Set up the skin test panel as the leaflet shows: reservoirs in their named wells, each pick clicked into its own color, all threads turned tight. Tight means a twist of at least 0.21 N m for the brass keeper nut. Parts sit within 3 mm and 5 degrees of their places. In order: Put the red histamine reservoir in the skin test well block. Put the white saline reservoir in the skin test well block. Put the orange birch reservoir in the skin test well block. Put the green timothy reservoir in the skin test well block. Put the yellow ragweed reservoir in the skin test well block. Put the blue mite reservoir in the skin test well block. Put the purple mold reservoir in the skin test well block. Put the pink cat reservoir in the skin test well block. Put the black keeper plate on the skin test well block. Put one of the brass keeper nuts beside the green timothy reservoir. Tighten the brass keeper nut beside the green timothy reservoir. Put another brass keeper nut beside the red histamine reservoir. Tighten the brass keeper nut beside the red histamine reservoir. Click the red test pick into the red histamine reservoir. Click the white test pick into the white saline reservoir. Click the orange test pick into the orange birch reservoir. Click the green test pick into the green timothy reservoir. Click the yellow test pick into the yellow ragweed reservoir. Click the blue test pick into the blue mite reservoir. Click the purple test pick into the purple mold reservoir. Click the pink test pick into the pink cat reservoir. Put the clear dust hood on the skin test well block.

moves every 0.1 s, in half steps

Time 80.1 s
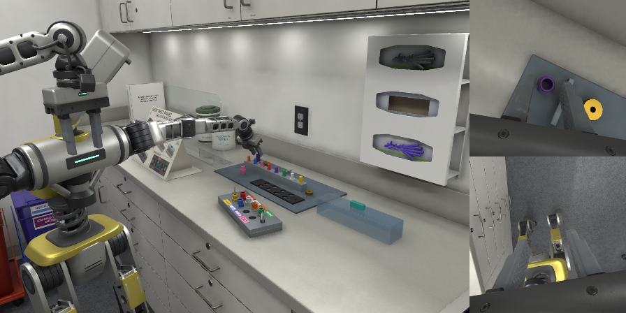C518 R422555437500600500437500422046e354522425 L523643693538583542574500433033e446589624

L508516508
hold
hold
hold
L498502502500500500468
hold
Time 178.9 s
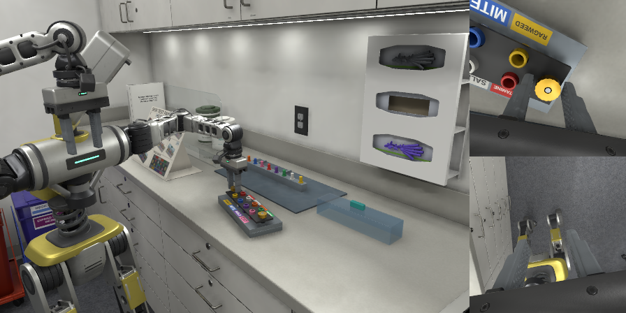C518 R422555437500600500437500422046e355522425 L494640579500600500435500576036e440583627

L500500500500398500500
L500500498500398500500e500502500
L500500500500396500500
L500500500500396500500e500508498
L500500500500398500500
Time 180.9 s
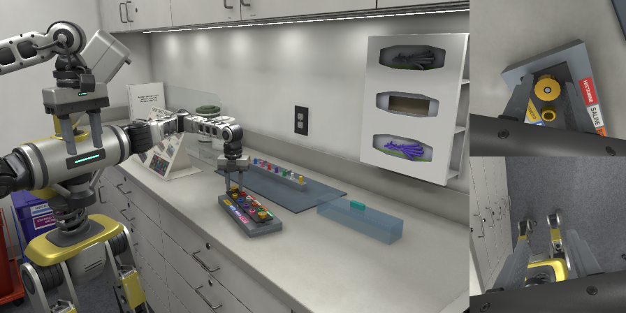C518 R422555437500600500437500422046e354522424 L494641579500600500598500480036e441584627

L500498500500398500500
L500498500500398500500
L500500500500420500500e498504502
L500502500500462500500
hold
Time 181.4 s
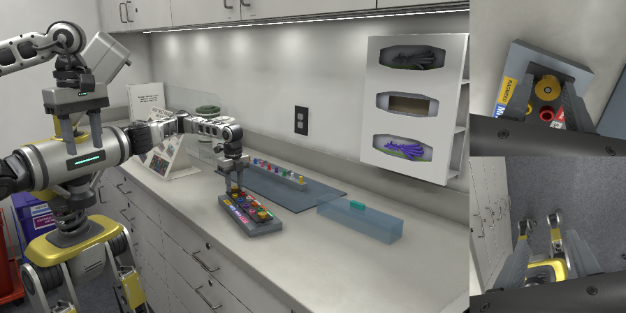C518 R422555437500600500437500422046e355523425 L494640579500600500585500552036e440585627

hold
L500500500500500500464
hold
hold
hold
L500500500500524500500
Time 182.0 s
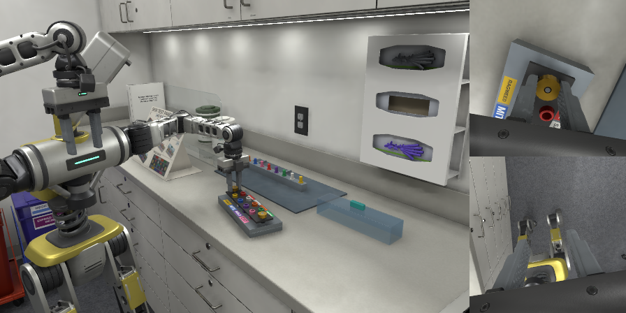C518 R422555437500600500437500422046e355523425 L494640579500600500585500552026e440585627

L500500500500564500500
L500500500500592500500
L500500500500602500500e500500500
L500500500500604500500
L500500500500604500500e498500502
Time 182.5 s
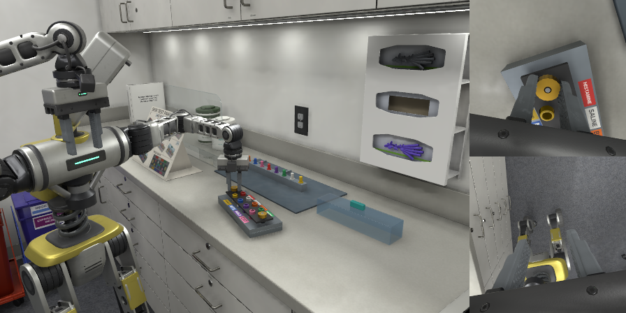C518 R422555437500600500437500422046e355523425 L494640579500600500599500484026e440584627

L500500500500602500500
L500500500500602500500e500504498
L500500500500604500500
L500500500500604500500
L500500500500602500500e500500500
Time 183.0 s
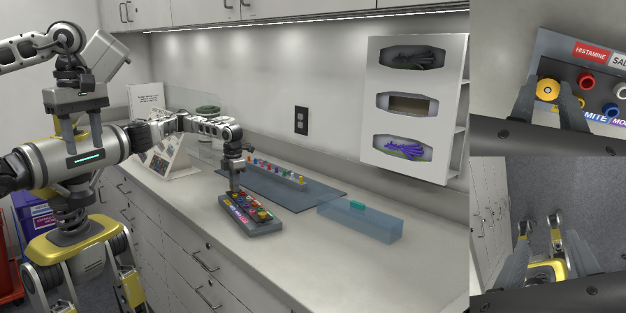C518 R422555437500600500437500422046e354522424 L494641579500600500533500406026e440584627

L500500500500602500500
L500500500500604500500
L500500498500604500500e502500498
L500500498500602500500
L500500498500602500500
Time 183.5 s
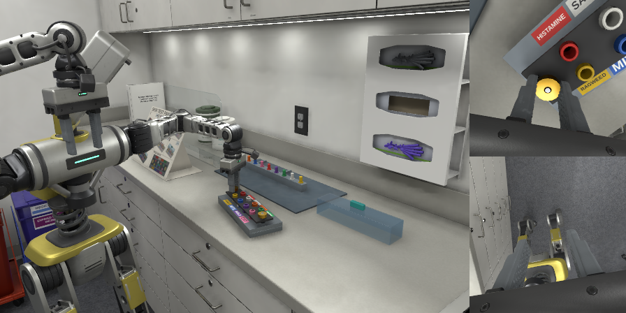C518 R422555437500600500437500422046e355522425 L494641579500600500441500419026e440584627

L500500498500604500500e500500500
L500500498500604500500
L500500498500602500500
L500500498500602500500e500500500
L500500498500604500500
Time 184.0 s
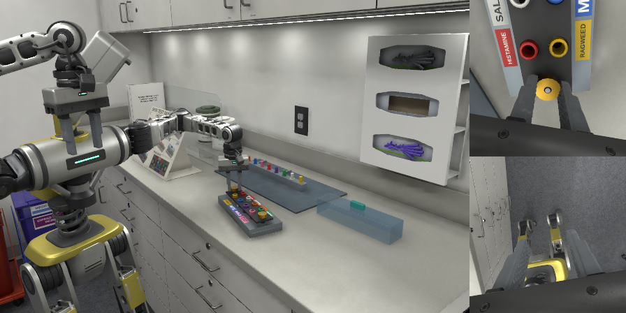C518 R422555437500600500437500422046e355522425 L494641579500600500400500503026e440583627

L500500498500604500500
L500500498500604500500e500500500
L500500498500604500500
L500500498500602500500e500502500
L500500498500602500500
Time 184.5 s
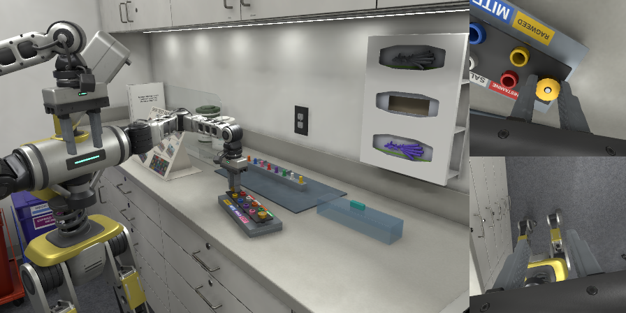C518 R422555437500600500437500422046e355522425 L494641579500600500439500579026e440583627

L500500500500604500500
L500500500500604500500e500504498
L500500500500602500500
L500500500500602500500
L500500500500580500500
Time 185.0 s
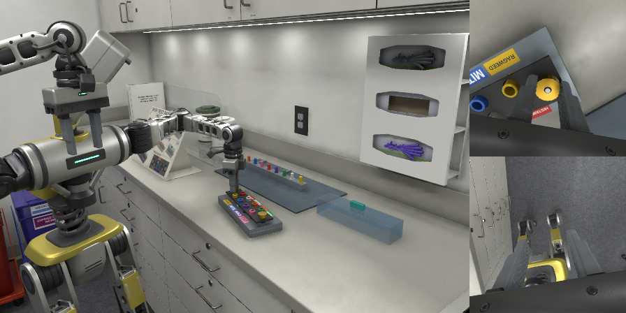C518 R422555437500600500437500422046e354522425 L494641579500600500540500592026e440582627

L500500500500538500500
L500500500500510500500
hold
hold
L500500500500500500510
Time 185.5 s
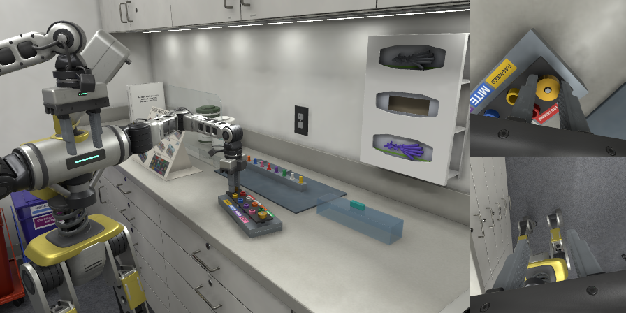C518 R422555437500600500437500422046e354522425 L494641579500600500555500584026e440582627

hold
hold
hold
L500500500500476500500e500504500
L500500500500434500500
L500500500500406500500e500508498
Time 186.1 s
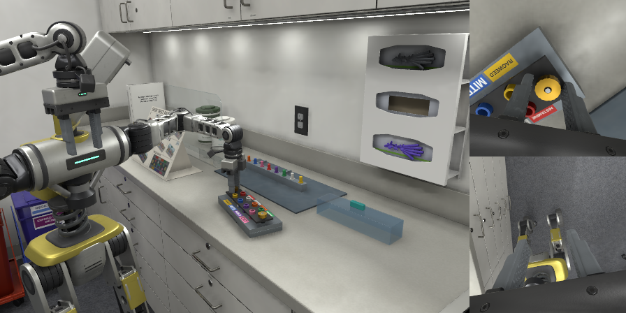C518 R422555437500600500437500422046e355522425 L494641579500600500535500594036e440582627

L500500500500398500500
L500500500500398500500
L500500500500398500500
L500500500500398500500e500506498
L500500500500398500500
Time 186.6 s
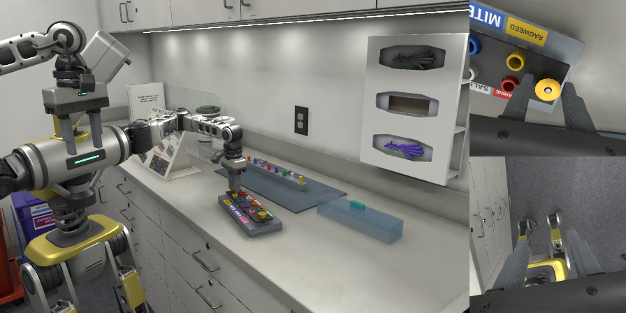C518 R422555437500600500437500422046e354522425 L494641579500600500451500587036e440583627

L500500500500396500500
L500500500500396500500e500502500
L500500500500398500500
L500500500500398500500
L500500500500396500500e500500500
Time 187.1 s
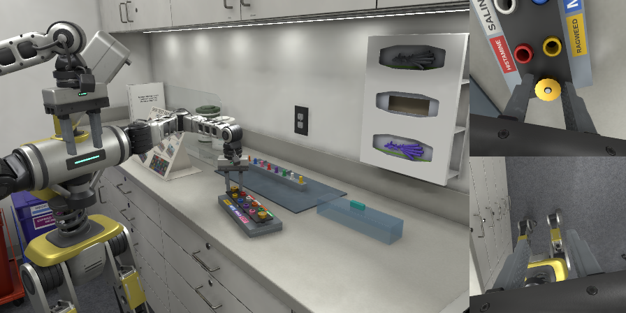C518 R422555437500600500437500422046e355522425 L494641579500600500400500498036e440583627

L500500498500398500500
L500500500500398502500e502506498
L500500500500396502500
L500500500500396500500
L500500500500398500500e498500502
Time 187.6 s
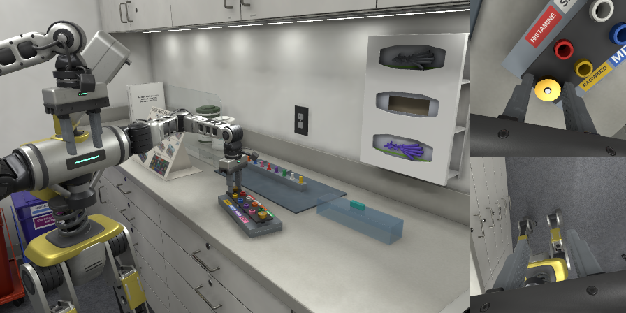C518 R422555437500600500437500422046e355522425 L494641579500600500445500416036e441583627

L500500500500398500500
L500500500500398500500e498504502
L500500500500398500500
L500500500500396500500e500506498
L500500500500396500500
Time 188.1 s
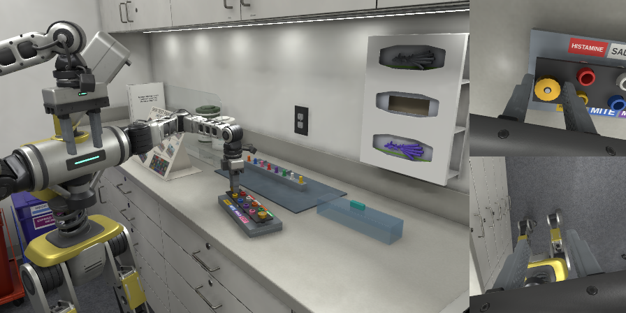C518 R422555437500600500437500422046e355522425 L494641579500600500538500408036e440584627

L500500500500398500500
L500500500500398500500e500504500
L500500500500398500500
L500500500500396500500
L500500500500396500500e498502502
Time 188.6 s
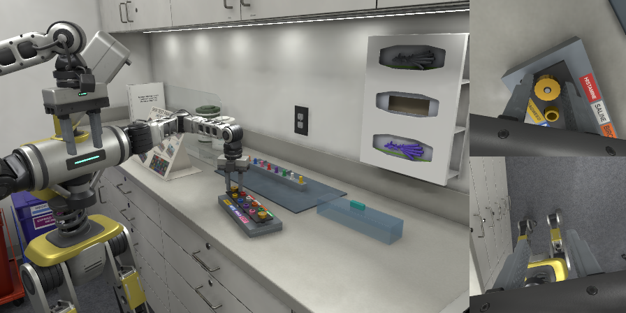C518 R422555437500600500437500422046e355522425 L494641579500600500598500480036e440584627

L500500500500398500500
L500500500500398500500
L500500500500420500500e500506498
L500500500500462500500
hold
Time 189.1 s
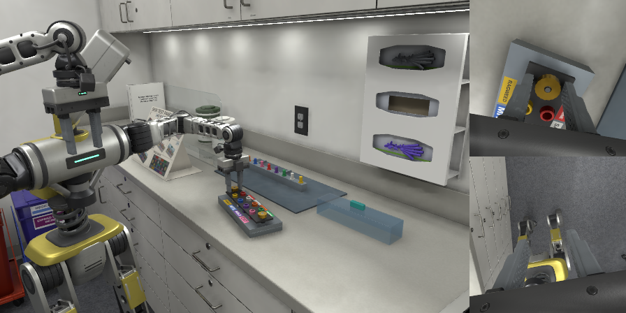C518 R422555437500600500437500422046e354522424 L495641579500600500585500552036e440585627

hold
L500500500500500500464
hold
hold
hold
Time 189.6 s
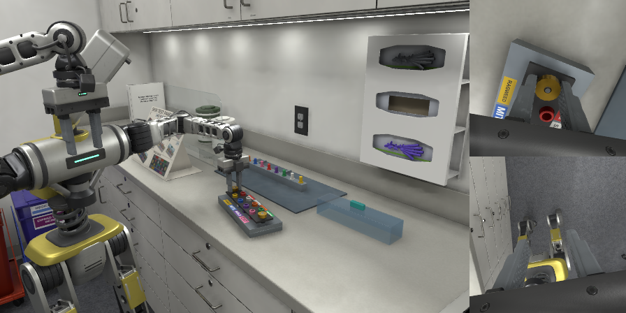C518 R422555437500600500437500422046e354522424 L494641579500600500585500552028e440585627

L500500500500524500500
L500500500500564500500
L500500500500594498500
L500500500500602498500e500498500
L500500500500602500500
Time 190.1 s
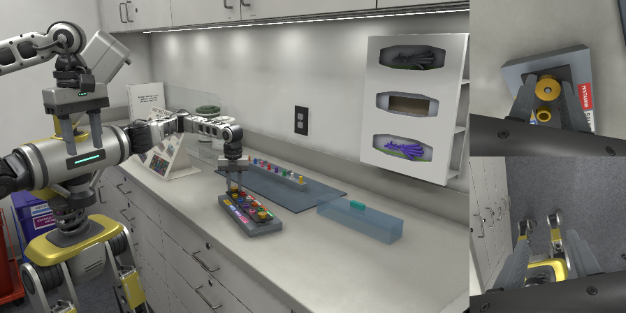C518 R422555437500600500437500422046e354522425 L494641579500600500600500494028e440584627

L500500500500602500500e498504502
L500500500500604500500
L500500500500604500500
L500500500500602500500e498498502
L500500500500602500500
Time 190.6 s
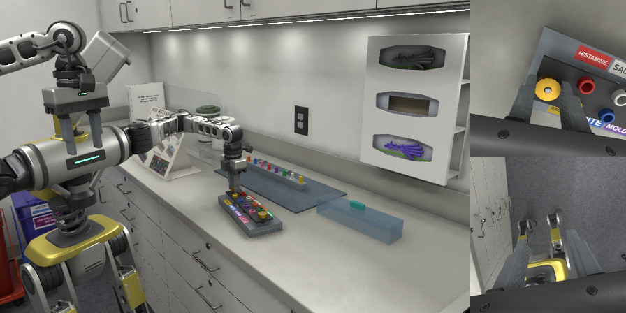C518 R422555437500600500437500422046e355522425 L494641579500600500543500410028e440584627

L500500500500604500500e500500500
L500500500500604500500
L500500498500602500500
L500500498500602500500e500500500
L500500498500604500500
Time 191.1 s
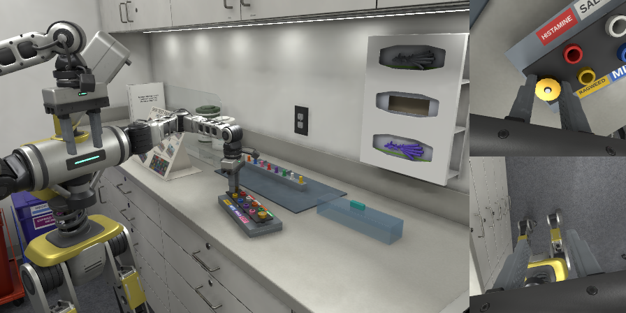C518 R422555437500600500437500422046e355523425 L494641579500600500449500414028e440583627

L500500498500604500500e500502500
L500500498500604500500
L500500498500602500500
L500500498500602500500e500504498
L500500498500604500500
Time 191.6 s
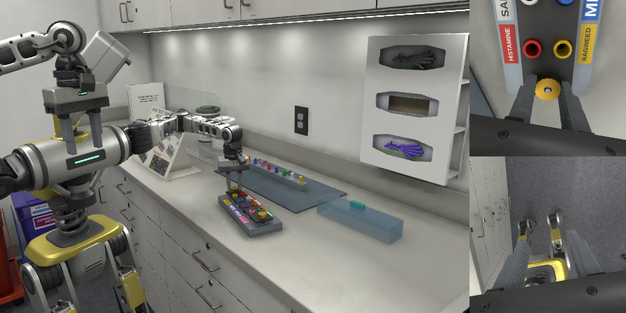C518 R422555437500600500437500422046e355522425 L494641579500600500401500484028e440583627

L500500498500604500500
L500500498500604500500
L500500498500602500500e500502500
L500500498500602500500
L500500498500604500500
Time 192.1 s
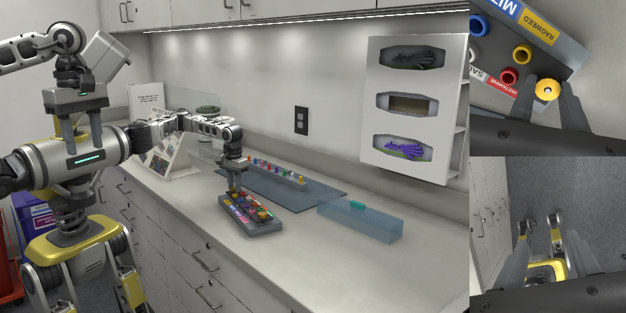C518 R422555437500600500437500422046e355522425 L494641579500600500438500579028e440583627

L500500498500604500500e500500500
L500500498500602500500
L500500500500602500500e500500500
L500500500500604500500
L500500500500604500500e500500500
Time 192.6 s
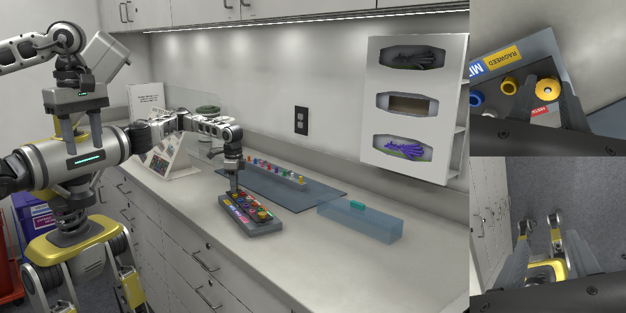C518 R422555437500600500437500422046e355522425 L494641579500600500531500595028e440582627

L500500500500580500500
L500500500500538500500
hold
hold
L500500500500500500510
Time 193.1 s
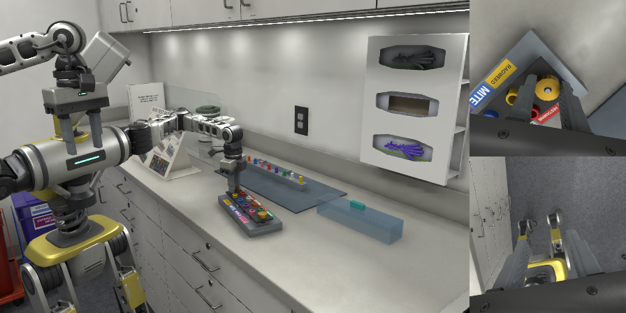C518 R422555437500600500437500422046e355523425 L494641579500600500555500584029e440582627

L500500500500500500508
hold
hold
L500500500500492500500
L500500500500454500500
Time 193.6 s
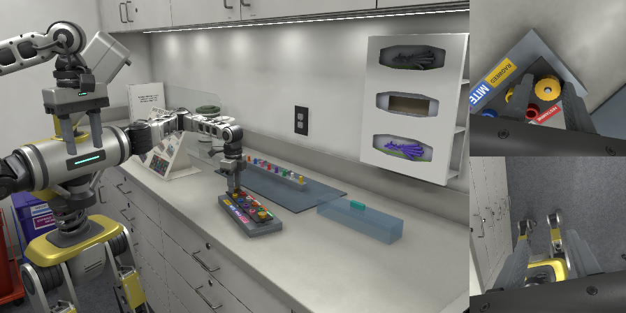C518 R422555437500600500437500422046e355523425 L494641579500600500553500585036e440582627

L500500500500414500500e500504498
L500500500500394500500
L500500500500390500500e498506500
L500500500500390500500
L500500500500392500500
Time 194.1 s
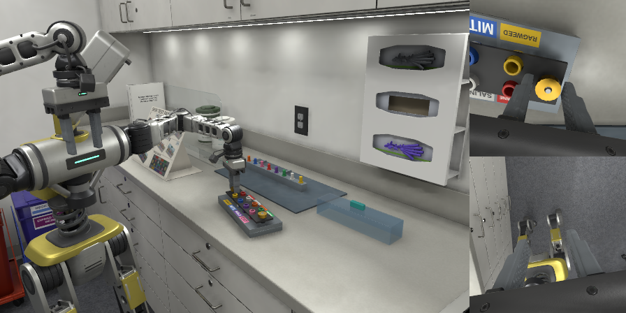C518 R422555437500600500437500422046e354522425 L495641579500600500454500589036e440583627

L500500500500392500500e500500500
L500500500500390500500
L500500500500390502500e500504500
L498500500500390502500
L500502500500392500500e500502500
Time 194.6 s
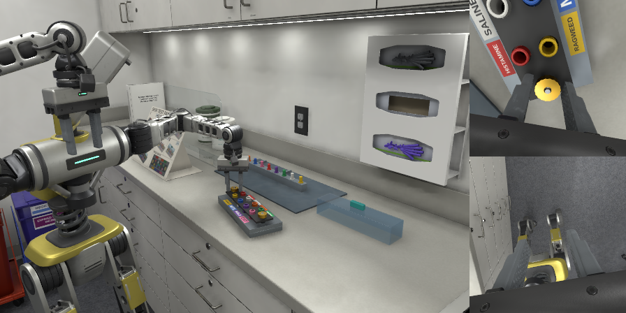C518 R422555437500600500437500422046e355522425 L494641579500600500400500506036e440583627

L500500500500392500500
L500500500500390500500e500508498
L500500500500390500500
L500500500500392500500
L500500500500392502500e502504498
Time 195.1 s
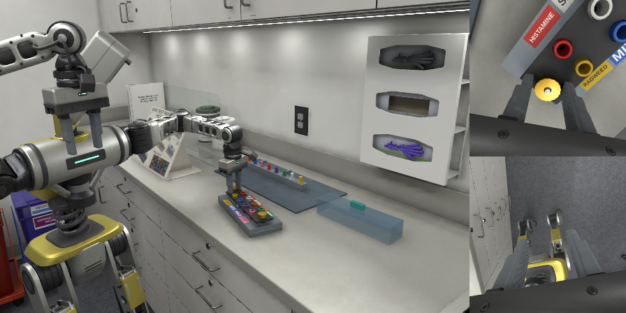C518 R422555437500600500437500422046e354522425 L494641579500600500444500417036e440583627

L500500498500390500500
L500500500500390500500
L500500500500390500500
L500500500500390500500e500504500
L500500500500392500500
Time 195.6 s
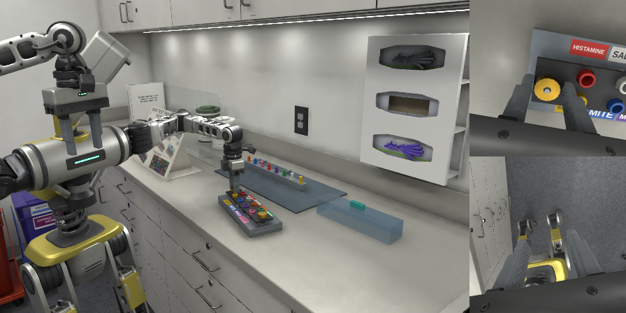C518 R422555437500600500437500422046e355522425 L494641579500600500543500410036e441584627

L500500500500392500500
L500500500500390500500e498502502
L500500500500398500500
L500500500500436500500
hold
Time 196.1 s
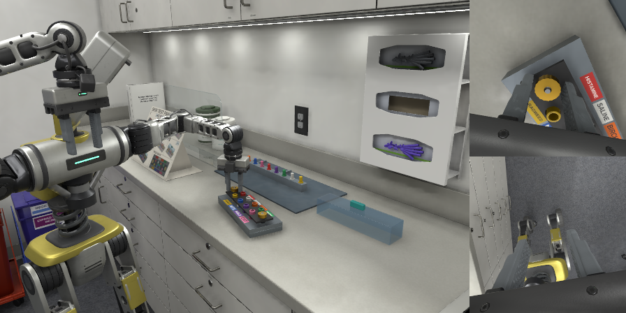C518 R422555437500600500437500422046e355523425 L494641579500600500594501466036e441584627

hold
L500500500500500500464
hold
hold
hold
L500500500500508500500
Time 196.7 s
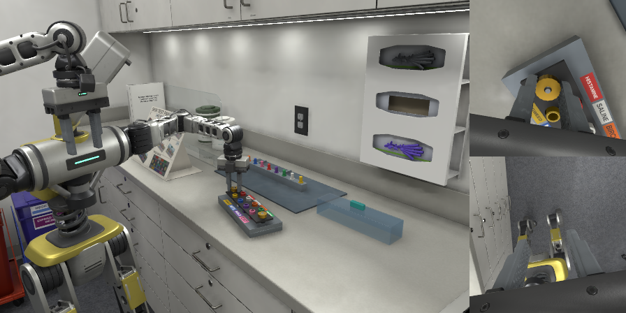C518 R422555437500600500437500422046e355523425 L494641579500600500595501468027e441584627

L500500500500544500500e498504502
L500500500500582500500
L500500500500598500500
L500500500498600500500e496502501
L502500500498602500500
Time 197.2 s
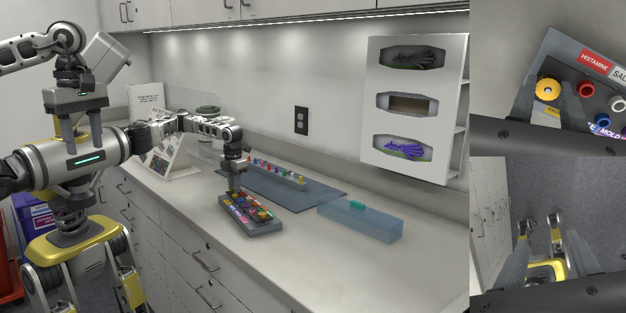C518 R422555437500600500437500422046e355523425 L494641579500600500559500420027e440584627

L502500500500602500500
L502500500500600500500e500500500
L502500498500600500500
L502500498498602500500
L502500498498602500500e500504498
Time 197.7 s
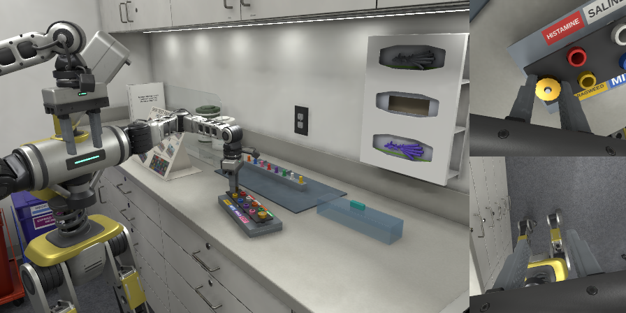C518 R422555437500600500437500422046e355522425 L494641579500600500459500409027e440583627

L500500498500602500500
L500500498500602500500
L500500498500602500500e500500500
L500500498500602500500
L500500498500604500500
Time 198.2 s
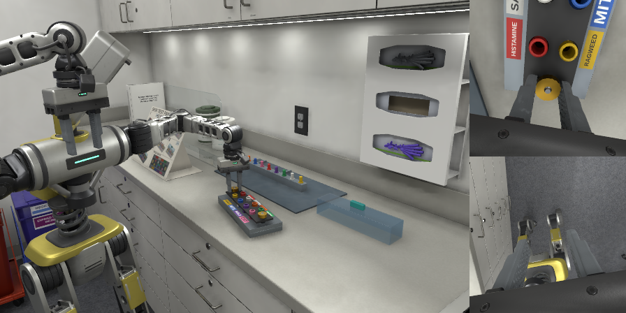C518 R422555437500600500437500422046e355522425 L494641579500600500405500470028e440583627

L500500498500606500500e500500500
L500500500500606500500
L500500500500598500500
L502500500500562500500
L500500500500526500500
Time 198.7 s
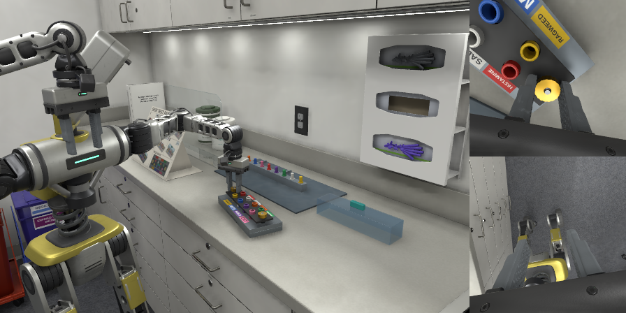C518 R422555437500600500437500422046e354522425 L494641579500600500418500558028e440582627

hold
hold
L500500500500536500500e500504500
L500500500500564500500
L500500500500548500500
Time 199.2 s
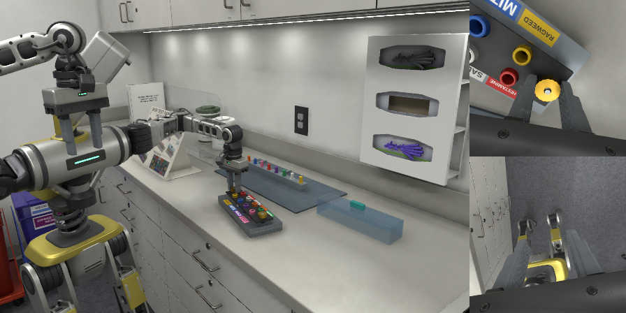C518 R422555437500600500437500422046e355523425 L494641579500600500435500576029e440583627

hold
L500502500500504500500
hold
L500502500500506500500
L500502500500534500500
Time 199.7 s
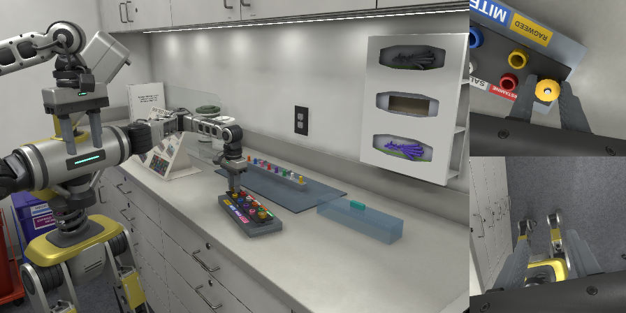C518 R422555437500600500437500422046e355522425 L494641579500600500442500582028e440583627

L500500500500558500500e500506498
L500500500500544500500
L502500500
L500500500500508500500
hold
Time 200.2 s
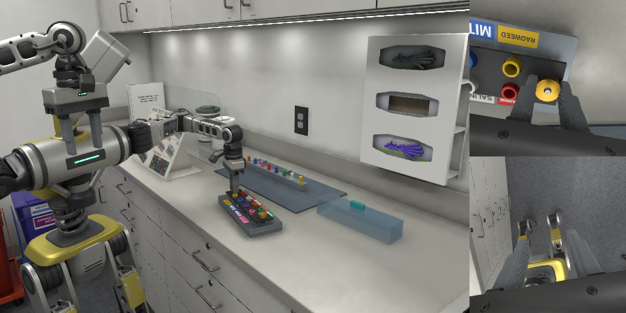C518 R422555437500600500437500422046e354522425 L494641579500600500466500594026e440583627

hold
L500500500500506500514
hold
hold
hold
hold
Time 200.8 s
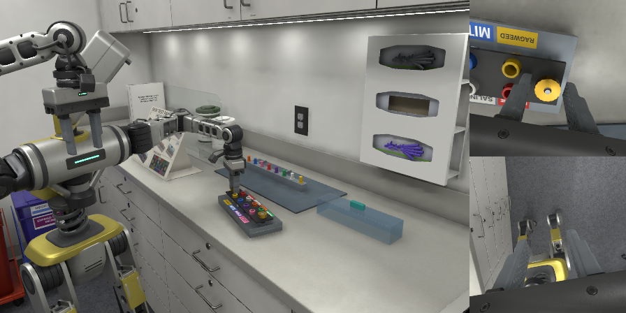C518 R422555437500600500437500422046e354522425 L494641579500600500468500595040e440583627

hold
L500488500
L502470500
L503444503500496500500
L505428505500490500500
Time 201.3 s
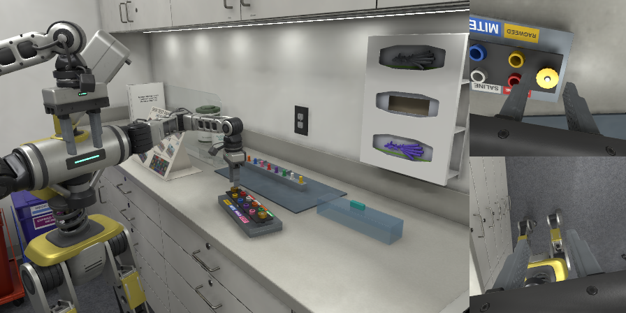C518 R422555437500600500437500422046e354522425 L495635579500600500467500594040e440583627

L507446514500478500500
L512474521500466502506
L517492524500462502500
L517498524500462502500e500506500
L517500524498462502500
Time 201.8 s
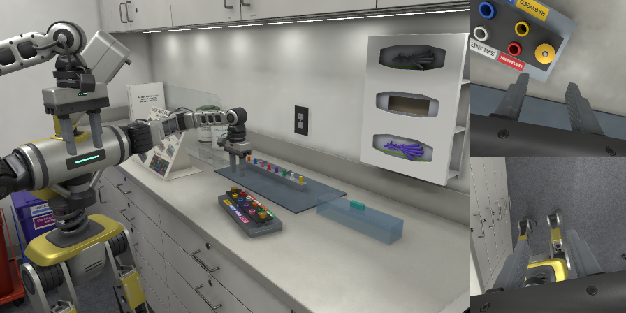C518 R422555437500600500437500422046e354522425 L498627585499600499441500581046e441583627

L515500526498460502500
L515502526500462502500
L517502524500462500500
L517500524500462500500
L515500524500462502500
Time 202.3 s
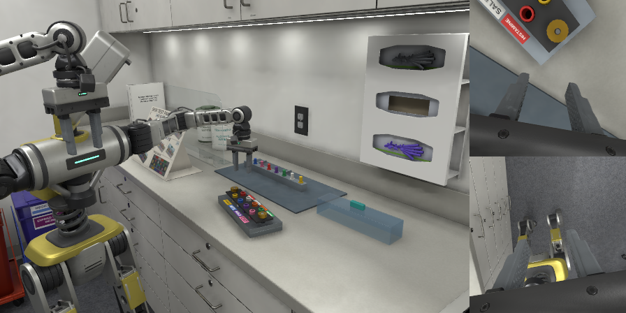C518 R422555437500600500437500422046e354522425 L502627592498600497416500554046e440583627

L515500524498462502500
L517500524498462500500
L517500526500462500500e502506498
L517500526500462500500
L515500524498462500500
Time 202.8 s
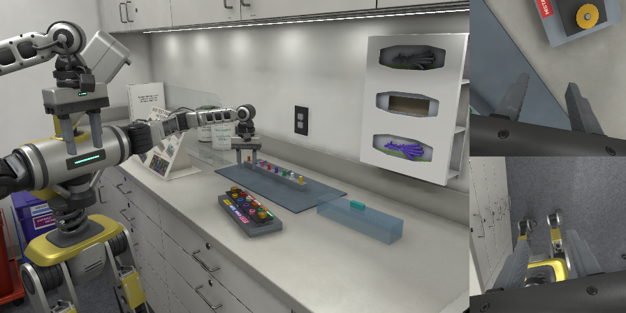C518 R422555437500600500437500422046e354522425 L507627599499600495401500517046e441583627

L515500524498462500500
L515500524498462500500
L517500524498462500500
L517500526498462500500
L515500526498462500500
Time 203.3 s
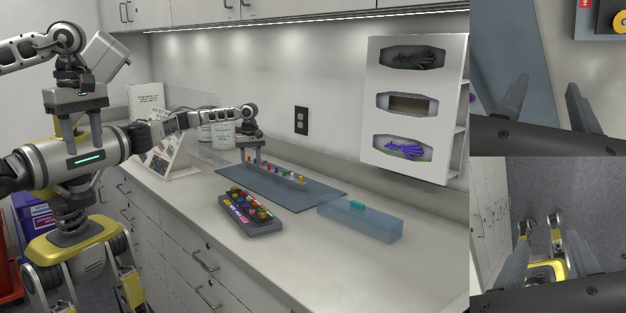C518 R422555437500600500437500422046e354522425 L512627606501600493402500480046e441583627

L515498526498462500500
L515498526500460500500e502504498
L515500526500462500500e502504498
L514502528498462500500e502504498
L514500528498462498500
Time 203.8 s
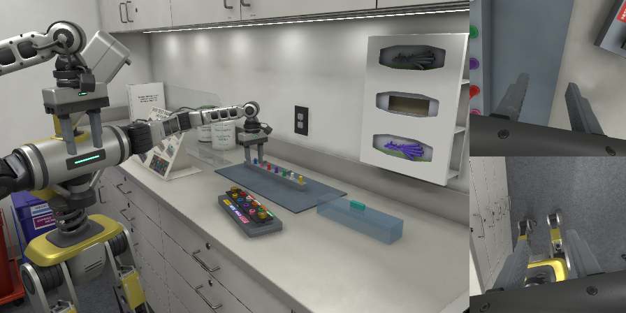C518 R422555437500600500437500422046e355522425 L516627613504600492416500446046e442583626

L515500526498462498500
L515500526500462500500
L515500526500462500500
L514500528498462498500
L514500528498462498500
